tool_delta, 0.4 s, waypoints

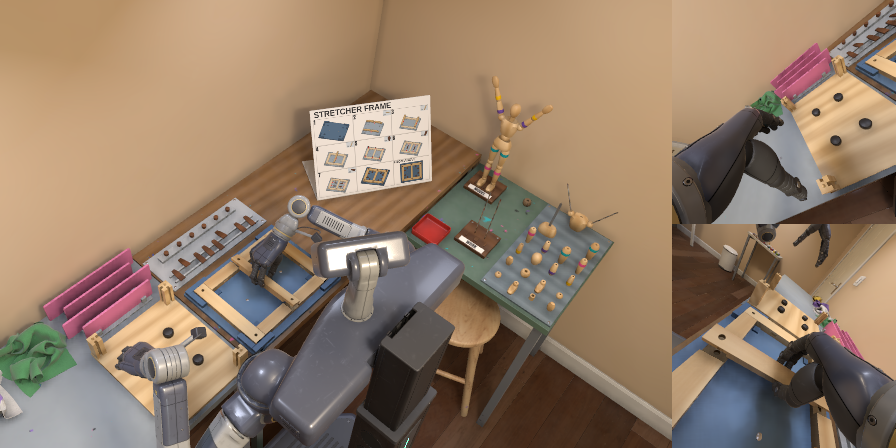R -73 1533 1094, -13 96 -23, -63 -26 -73, 23, tips 15 28 124, 24 65 125, 6 66 125, -10 42 56, -22 42 51. L -304 1368 698, 0 100 0, 76 0 -64, 96, tips 15 12 123, 21 -106 124, 4 -106 125, -13 -107 122, -28 -104 102. Base. Camera 1571, 7 76 65, 100 -9 0

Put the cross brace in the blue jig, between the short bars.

R497497509500501500485t502521493i498489497m499490496r500499501l501500501 L500500500 B500500500
